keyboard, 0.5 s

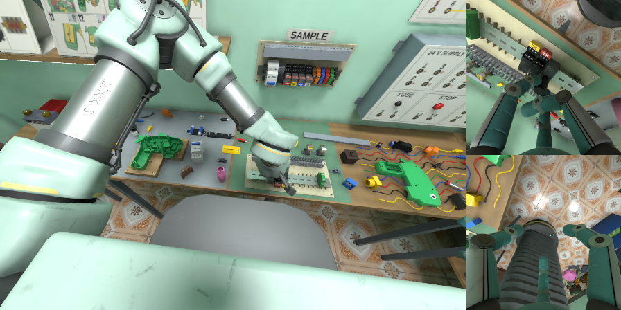R 516 386 42, 0 100 0, -12 0 -99, 73, tips 0 -45 147, 38 22 147, -38 22 147. L 130 476 275, 21 94 28, -57 35 -74, 22, tips 0 -26 110, 14 -4 150, -15 -4 150. Base. Head 7 55. Camera 545, 0 82 58, 100 0 0

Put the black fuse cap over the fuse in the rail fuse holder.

L> z19 index 27 -12 5 middle -26 -11 5
